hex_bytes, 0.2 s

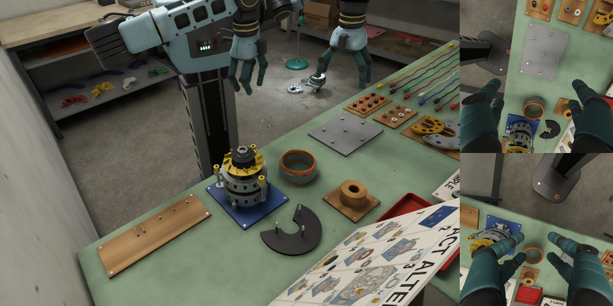R 17 377 718, 0 100 0, 58 0 81, 35, tips 19 -26 131, 19 25 131, -19 25 131, -19 -25 131. L 275 393 753, 0 100 0, 77 0 -64, 108, tips 19 62 131, 19 -62 132, -19 -62 132, -19 62 131. Base. Camera 611, -6 65 76, 100 9 0

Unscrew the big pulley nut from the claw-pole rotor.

7FD7FC7FE800800800B108008008008008008008008008008008008007FE803801800800800072800800800800800800800800800800800800A69832701
